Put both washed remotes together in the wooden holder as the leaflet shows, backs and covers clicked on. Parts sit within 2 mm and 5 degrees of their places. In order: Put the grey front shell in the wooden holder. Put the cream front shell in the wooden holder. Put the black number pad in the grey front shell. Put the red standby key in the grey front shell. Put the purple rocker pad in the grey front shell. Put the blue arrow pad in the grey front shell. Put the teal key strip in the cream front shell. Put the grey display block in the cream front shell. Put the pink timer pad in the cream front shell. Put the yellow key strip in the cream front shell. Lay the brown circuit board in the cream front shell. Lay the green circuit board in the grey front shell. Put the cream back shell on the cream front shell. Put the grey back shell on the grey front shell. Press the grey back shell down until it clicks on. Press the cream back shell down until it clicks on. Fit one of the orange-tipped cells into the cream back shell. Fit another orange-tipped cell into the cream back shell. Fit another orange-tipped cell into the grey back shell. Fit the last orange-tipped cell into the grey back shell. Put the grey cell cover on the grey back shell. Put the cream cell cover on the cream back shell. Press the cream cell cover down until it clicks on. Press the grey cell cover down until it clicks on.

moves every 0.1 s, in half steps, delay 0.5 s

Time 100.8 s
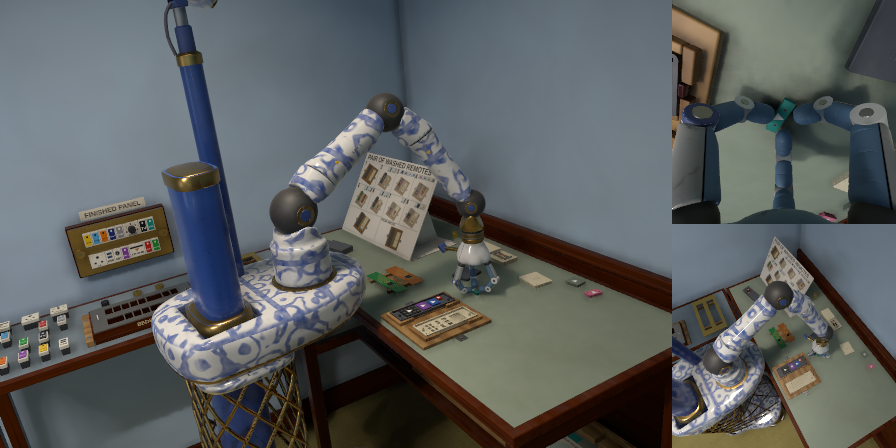C520 R571688606500600500592500540022t500481633i516509632m484509632e521560610

Rt500503498i498497498m502497498
Rt500503499
Ri498498499m502498499
hold
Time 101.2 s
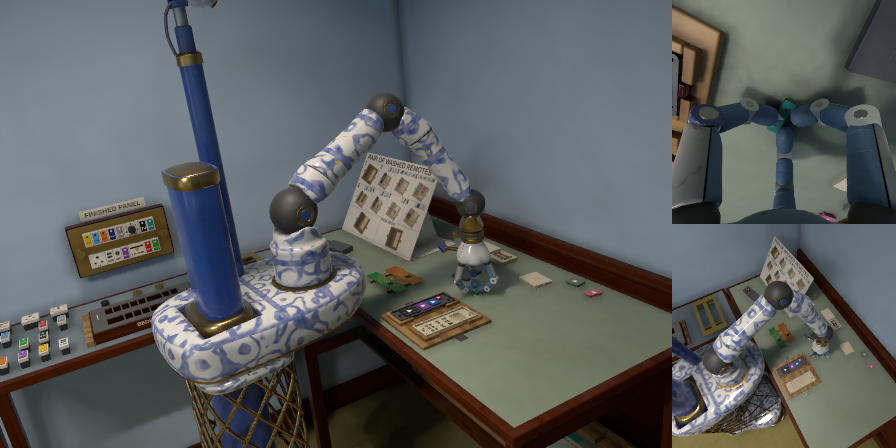C520 R571688606500600500592500540015t500485633i513508633m487508633e521560610

hold
hold
R500498500500498500500
R500496500
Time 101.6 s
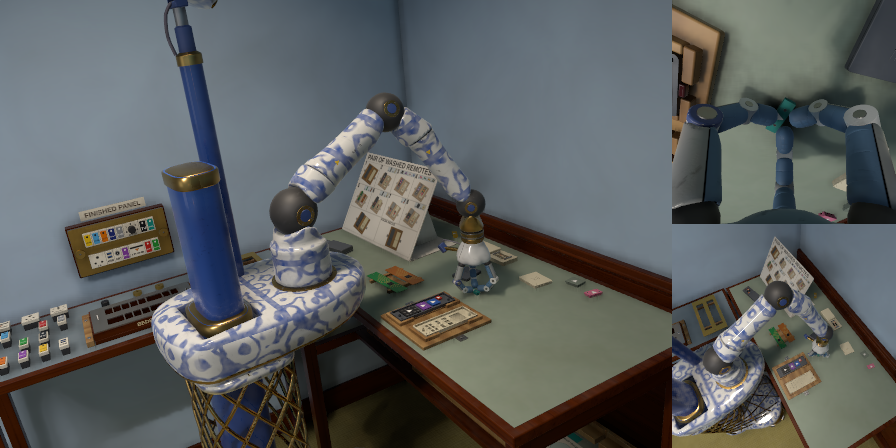C520 R571688606500600500592500540013t500484633i512508632m488508632e521560610

R500494500
R500488500
R500484500
R500480500
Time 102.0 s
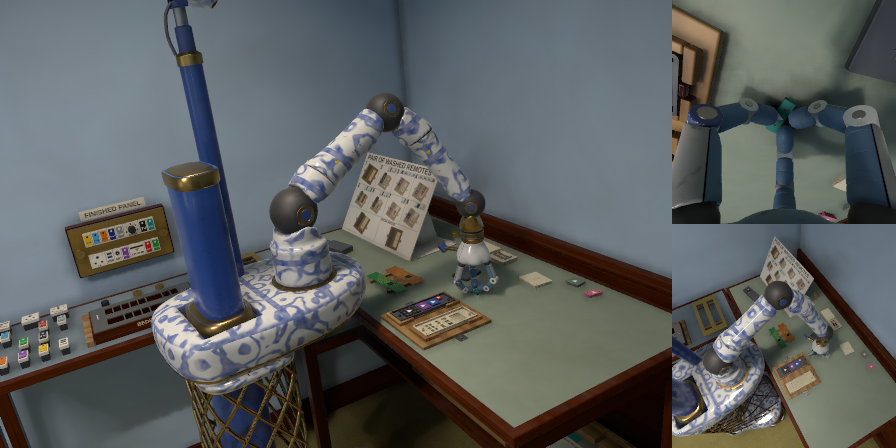C520 R571688606500600500591500540013t500484633i511508631m489508632e521560610

R500480500
hold
R500496500
hold
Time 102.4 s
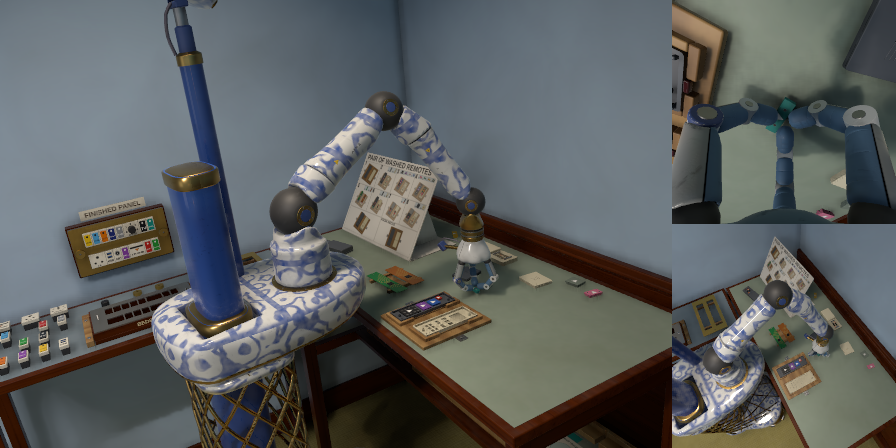C520 R571686606500600500591500541013t500484633i511508631m489508632e520558609

hold
R497486497
R492474488
R475464466
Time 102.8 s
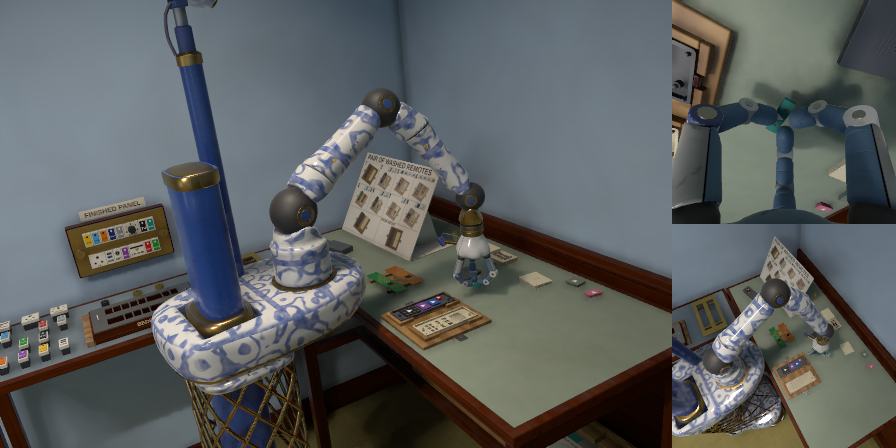C520 R571683606500600500591500541013t500484633i511508631m489508632e519557609

R456464440499498502500e477454473
R437474413498498504500
R427490396498498504500
R421498389498496506500
R422502391
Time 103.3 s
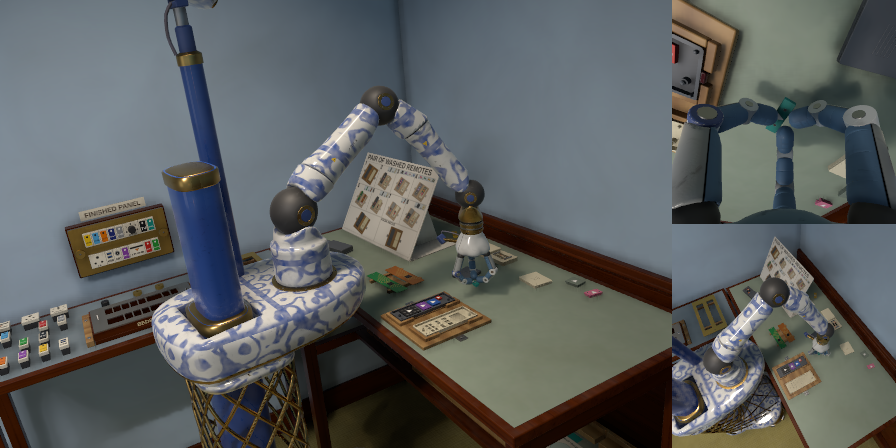C520 R570680604500600500591500541013t500484633i511508631m489508632e517552607

R430512403497496503500
R443520420
R462524445498498504500
R478522469
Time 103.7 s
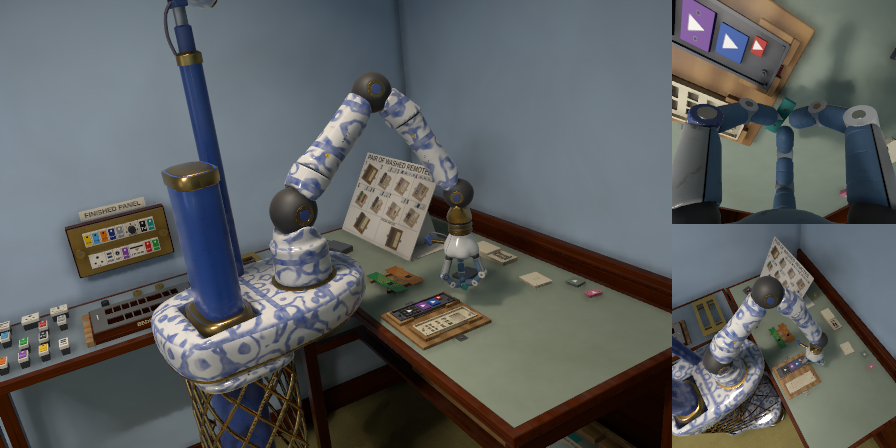C520 R556676585499600500591501542013t500484633i511508631m489508632e514543595

R490514487
hold
hold
hold
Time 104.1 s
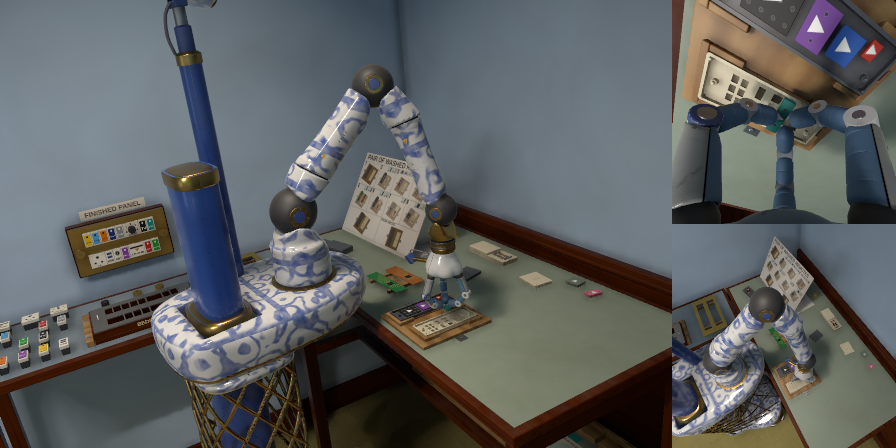C520 R542678566497600499590503544013t500484633i511508631m489508632e516541582

R501502498
R501506498499500502500
R501510498
R501510498499500502500
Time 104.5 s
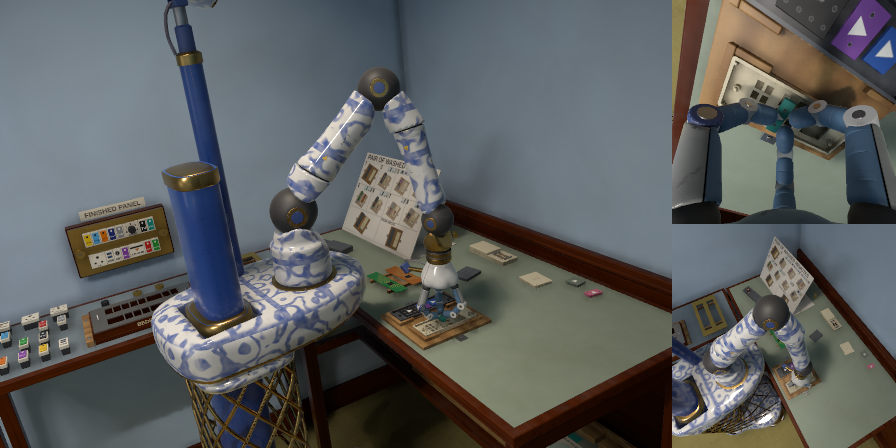C520 R540681563496600498589504545013t500484633i511508631m489508632e517542580

R501508498499500502500
R500506500
R500506500
R501504498
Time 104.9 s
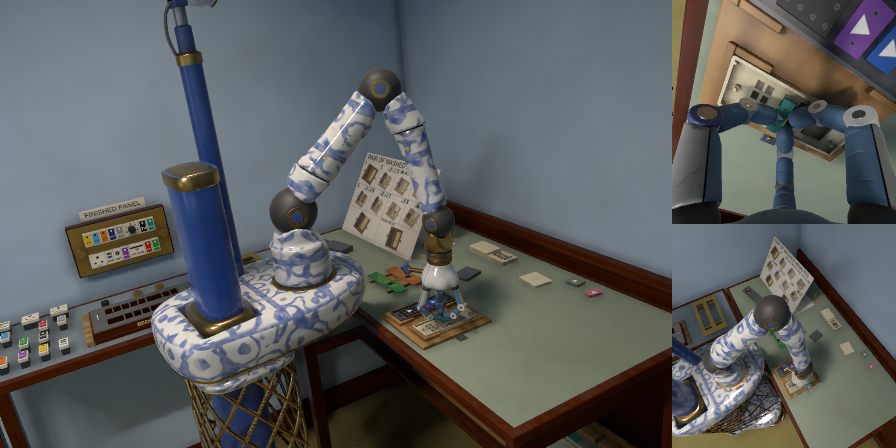C520 R541682563495600498589505545013t500484633i511508631m489508632e518543581

R503502499
R503502499
hold
R500502500
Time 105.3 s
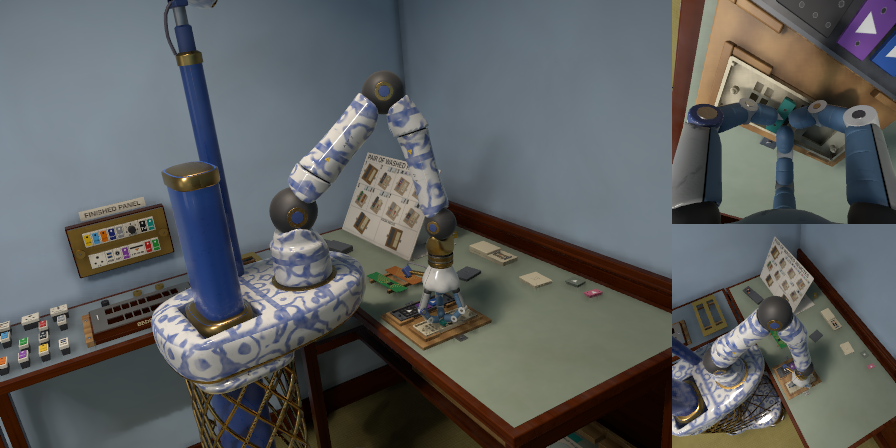C520 R541684563494600498589506545013t500484633i511508631m489508632e520544581

hold
Rt500501499i502500500m499500500
Rt500498499i504501501m496501501
hold
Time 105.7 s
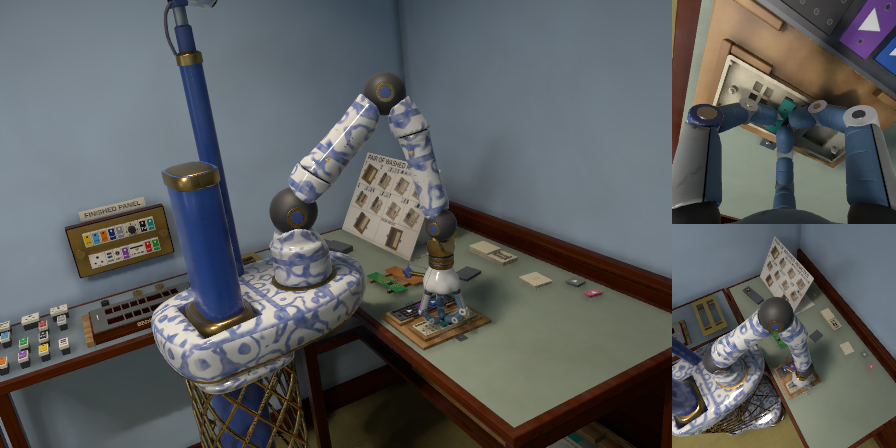C520 R541684563494600498589506545013t500484633i511508631m489508632e520545580

Rt500498500i504501501m496501501
Rm498501500
Ri501500500
hold
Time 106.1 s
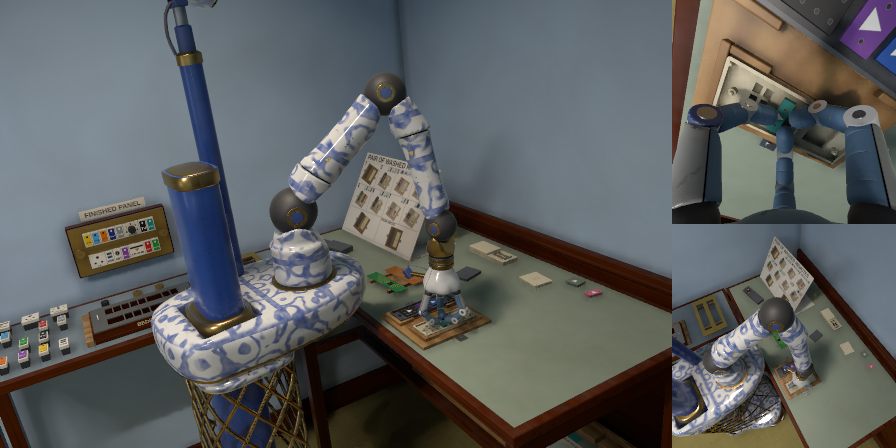C520 R541684563494600498589506545014t500484633i512508632m488508632e520545580

hold
R500488500
R504472502t500497500i502502500m498501500
R517458507t500491500i507504500m493504500
R535456515500498500500t500487500i511507500m489506500e474484537
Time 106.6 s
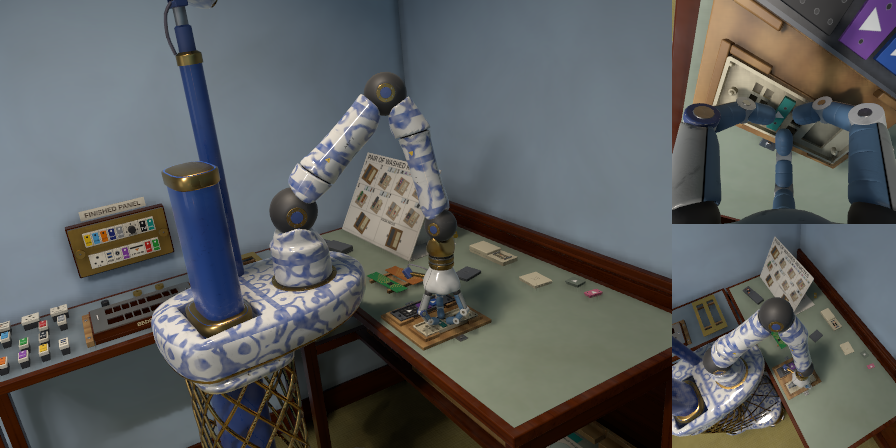C520 R541684563494600498589506545020t500482633i516509632m484509632e520545580

R570468529501496498500
R600484542
R619494548501496498500
R624498550502496496500
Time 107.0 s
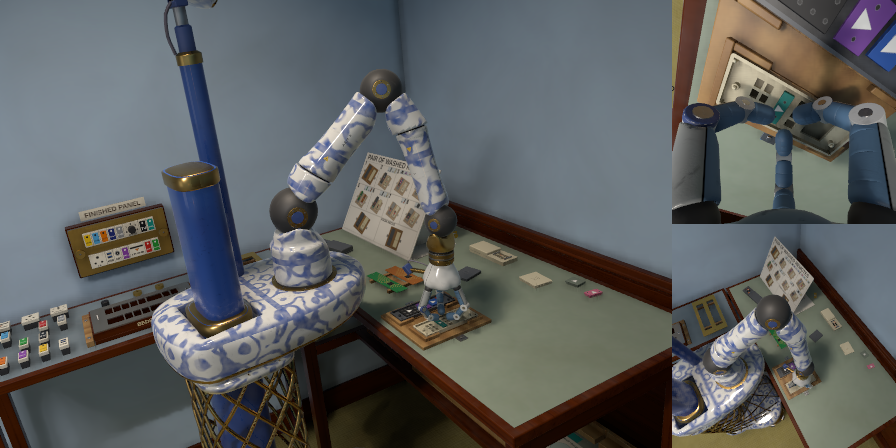C520 R542679563494600498589506545026t500479633i518510632m482510632e517542583

R628500552502496494500
R626500551e541564526
R615500546502496496500
R597500538502496496500
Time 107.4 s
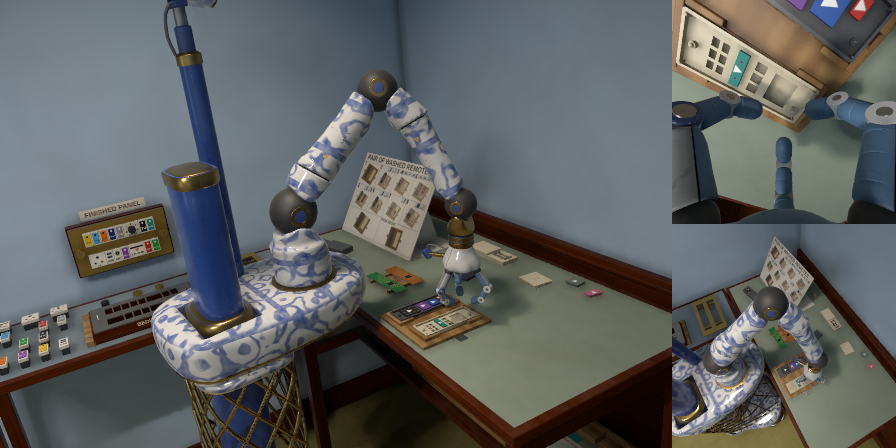C520 R561675571495600498588505547046t500468633i527516632m473515632e519546591

R569500527
R543502516502498496500
R520500509
hold
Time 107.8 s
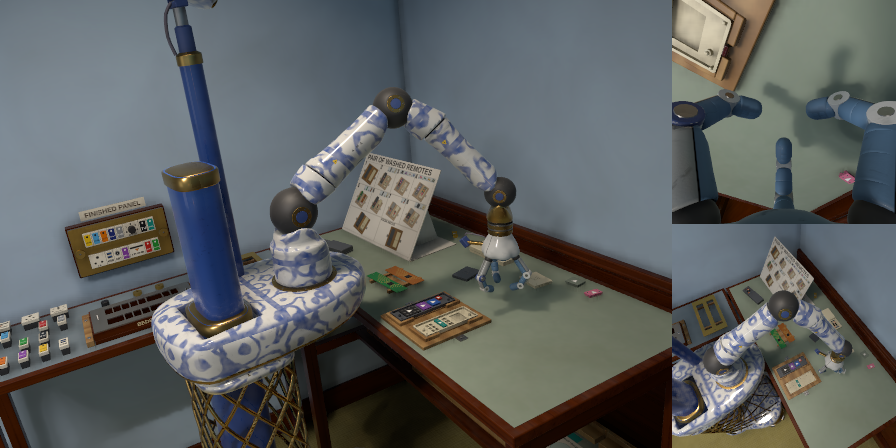C520 R587675582496600498587504549047t500468633i527516632m473515632e527559596

hold
hold
B502500500
B509499500
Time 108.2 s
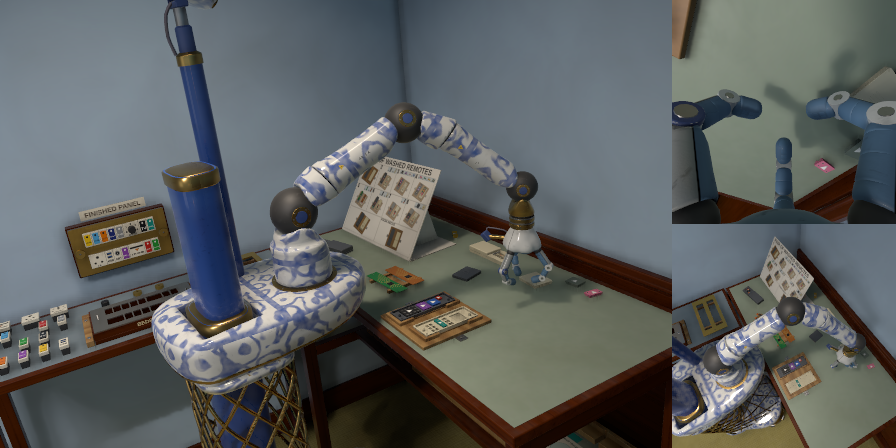C520 R597675586498600499586503551047t500468633i527516632m473515632e531566597

B519497500
B528495500
B533495500
B535495500
